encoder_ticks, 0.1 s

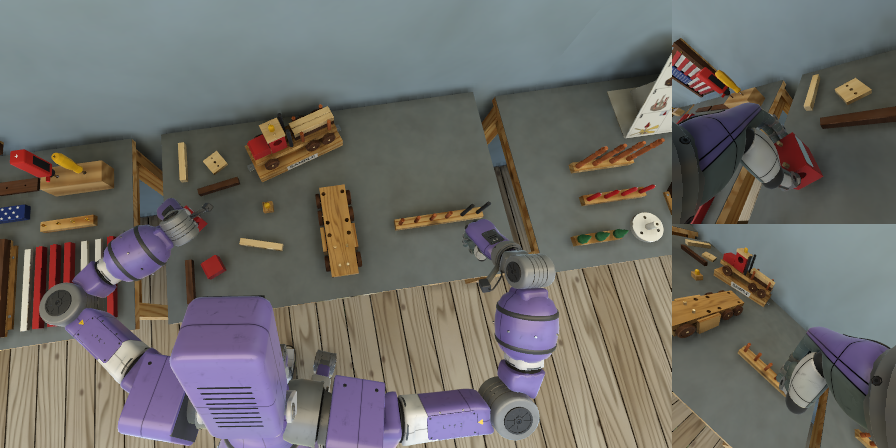R joints 85 81 -37 93 99 -77 -19, 486 -424 237, 0 0 -100, 88 48 0, 0, tips 21 44 80, 17 48 125, 6 44 74, -10 40 66. L joints 97 70 -76 118 46 -98 103, 481 363 99, 0 -1 -100, -53 -85 0, 52, tips 15 -12 124, 24 -79 125, 7 -79 125, -10 -40 61. Torso joints 428. Base. Camera 253 -126 1181, 24 4 -97, 15 -99 0
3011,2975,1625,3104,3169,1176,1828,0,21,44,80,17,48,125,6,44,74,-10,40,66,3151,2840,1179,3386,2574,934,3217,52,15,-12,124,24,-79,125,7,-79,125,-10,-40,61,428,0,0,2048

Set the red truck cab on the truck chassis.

3011,2974,1625,3103,3169,1176,1828,0,21,44,81,17,48,125,6,44,74,-10,40,66,3170,2826,1198,3441,2588,935,3150,38,16,-36,121,23,-67,124,6,-67,122,-10,-40,58,428,0,0,2048
